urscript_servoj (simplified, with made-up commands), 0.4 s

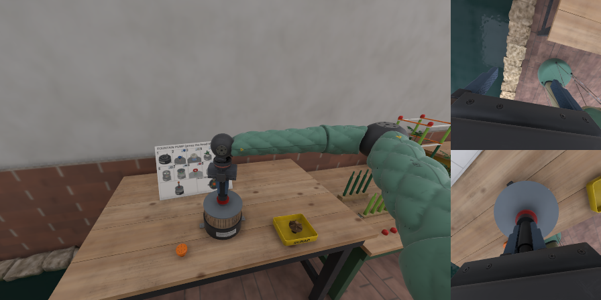R joints 98 44 -99 118 -87 84 94, 663 -120 195, 1 0 -100, -35 -94 0, 21. L joints 114 106 -88 134 103 -112 30, 387 578 342, 0 0 -100, 0 -100 0, 110. Torso joints 631. Base. Camera 149 -17 641, 88 -19 -44, -21 -98 0
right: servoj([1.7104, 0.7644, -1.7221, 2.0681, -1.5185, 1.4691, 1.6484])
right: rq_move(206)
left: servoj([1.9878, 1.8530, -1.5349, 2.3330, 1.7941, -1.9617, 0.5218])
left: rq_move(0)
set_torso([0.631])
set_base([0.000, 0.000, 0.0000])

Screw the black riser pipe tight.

right: servoj([1.7295, 0.7596, -1.7430, 2.0667, -1.5091, 1.4613, 2.5109])
right: rq_move(255)
left: servoj([1.9890, 1.8518, -1.5329, 2.3321, 1.7964, -1.9641, 0.5227])
set_torso([0.630])
set_base([0.000, 0.000, -0.0001])
